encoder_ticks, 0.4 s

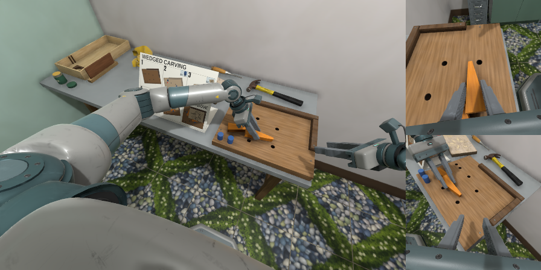R joints 67 67 -81 124 -115 46 17, 588 -244 178, 46 45 -77, 70 -71 0, 46. L joints 59 27 -73 89 -100 59 -30, 644 -12 71, 8 -58 -81, -99 -12 0, 35. Torso joints 730. Base. Camera 123 28 686, 54 24 -81, 41 -91 0
2813,2809,1131,3455,742,2575,2240,46,2721,2358,1219,3061,906,2718,1703,35,730,0,0,2048

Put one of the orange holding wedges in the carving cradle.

2814,2808,1130,3452,744,2575,2239,46,2712,2352,1217,3041,911,2712,1678,26,730,0,0,2048
